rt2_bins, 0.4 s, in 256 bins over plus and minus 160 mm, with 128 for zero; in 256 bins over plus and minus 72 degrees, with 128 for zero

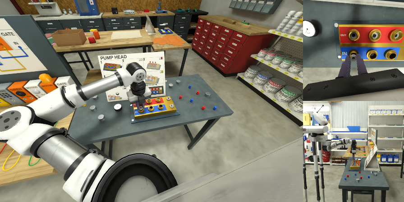R 606 -76 91, 1 -1 -100, 13 -99 1, 18. Base. Head -18 48. Camera 245 -24 540, 64 -21 -74, -31 -95 0

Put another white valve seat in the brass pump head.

0 128 128 123 128 128 128 225 128 128 128 128 128
